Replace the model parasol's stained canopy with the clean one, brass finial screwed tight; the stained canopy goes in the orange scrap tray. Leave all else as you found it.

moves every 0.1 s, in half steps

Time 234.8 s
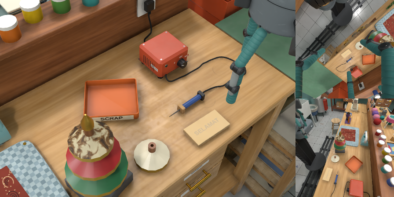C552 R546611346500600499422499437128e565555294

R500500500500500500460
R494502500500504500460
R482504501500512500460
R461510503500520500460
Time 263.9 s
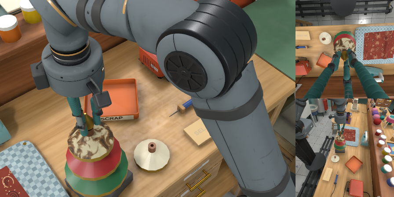C552 R467650351501600498492499400026e515566319

R500500500501392502500
R500500500500392500500
R500500500500390500500
R501500502501390502500
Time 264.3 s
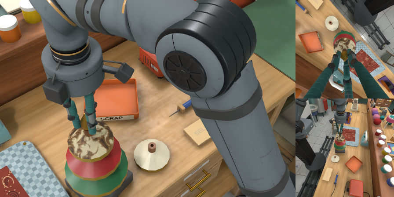C552 R467650351501600498568498426026e515566319

R501500502501392502500
R500500500501392502500
R500500500501390502500
R500500500500398500510
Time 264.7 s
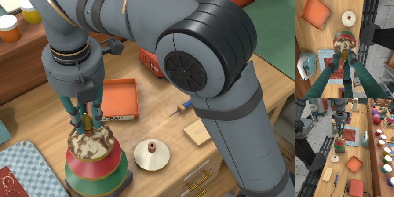C552 R467650351501600499600499499026e515566319

R500500500500436500500
hold
hold
hold
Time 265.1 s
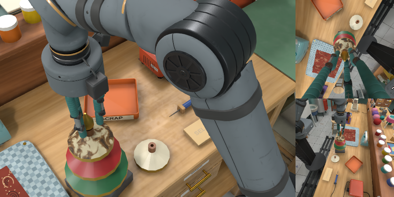C552 R467650351501600499596499527036e515566319

hold
R498500501500546500500
R500500500500590500500e503504503
R500500500500608500500
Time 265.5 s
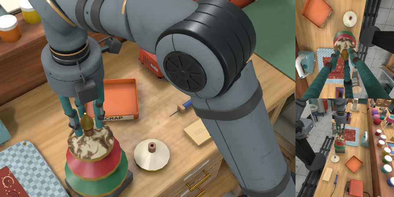C552 R467650351501600499599499484036e515566319

R500498500500608500500
R500500500500608500500
R498500501500610500500
R500500500500610500500
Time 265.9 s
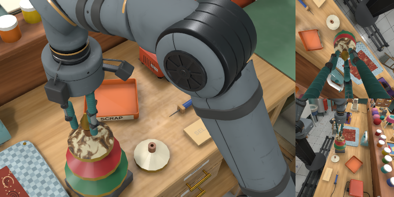C552 R467649351500600499556499417036e515566319

R502500499500608500500
R500500500500608500500
R500500500500608500500
R500500500500608500500e501504502
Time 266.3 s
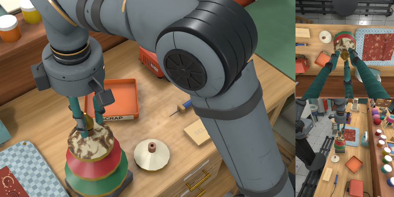C552 R467650351500600499478499402036e515565319

R500500500500610500500
R500500500500610500500
R500500500500608500500
R500500500500608500500
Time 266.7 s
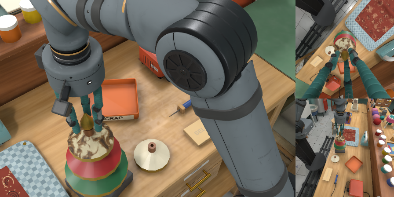C552 R467650351501600499414500450036e515565319

R500500500500608500500
R500500500500608500500
R500500500500610500500
R500500500500610500500
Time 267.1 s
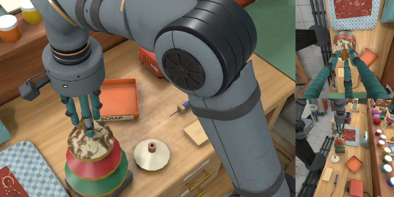C552 R467650351500600499404501529036e514565318

R500500500500608500500e501502502
R500500500499608498500
R500500500500608500500
R498500501500608500500
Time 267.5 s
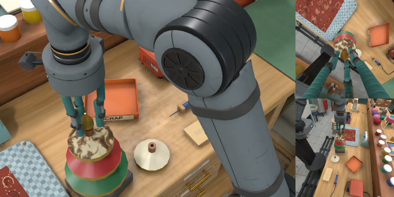C552 R467650351500600499455501589036e514565318

R500500500500608500500
R502500499499610498500
R499500498499610498500e500502500
R500500500502608499500
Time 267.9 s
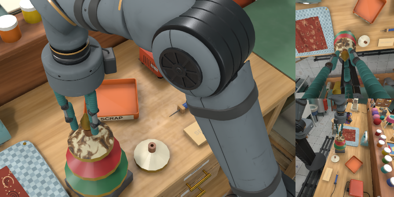C552 R467650351500600498535501594036e514564318

R502500499502600499500
R500500500500564500500
R498500501
hold
